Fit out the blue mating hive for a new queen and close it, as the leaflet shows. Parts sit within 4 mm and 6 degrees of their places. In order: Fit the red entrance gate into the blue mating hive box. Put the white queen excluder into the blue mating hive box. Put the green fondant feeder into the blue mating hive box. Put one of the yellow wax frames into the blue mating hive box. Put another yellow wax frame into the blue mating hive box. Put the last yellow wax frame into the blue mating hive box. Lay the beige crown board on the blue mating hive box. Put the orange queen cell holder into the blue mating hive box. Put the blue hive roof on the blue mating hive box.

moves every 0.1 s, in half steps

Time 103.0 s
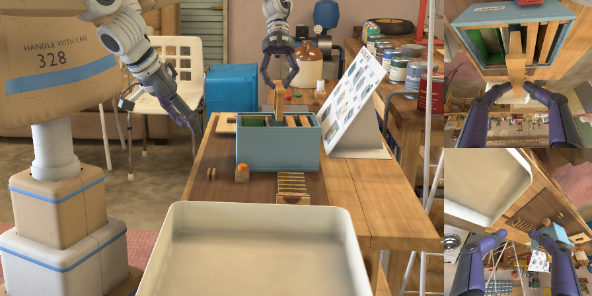C521 R480588508546584529447500585037t500473646i500526646e398522463 L538594614499582443600499497016t500516646i500483646e487530679

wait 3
L494518495502500501500
L493538492503498503500
L493562492
L495574496
L496576499
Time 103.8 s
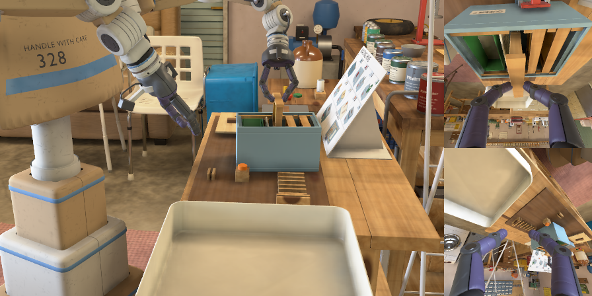C521 R480588508546584529447500585037t500473646i500526646e398522463 L537605612498583444600501498016t500516646i500483646e489534678

L497566500
L497548500
L497530500
L496520499
L494518501501500498500
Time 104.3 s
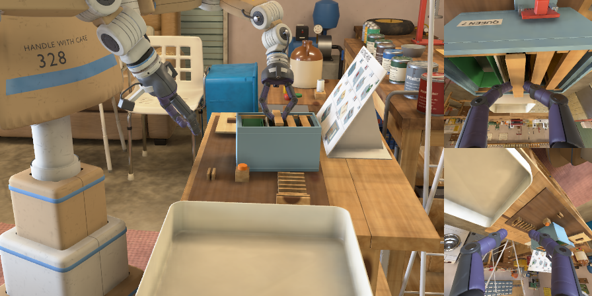C521 R480588508546584529447500585037t500473646i500526646e398522463 L537616612498583444600501498016t500516646i500483646e490539677

L496516499
L497516500
L497512500
hold
Lt500489496i500514495
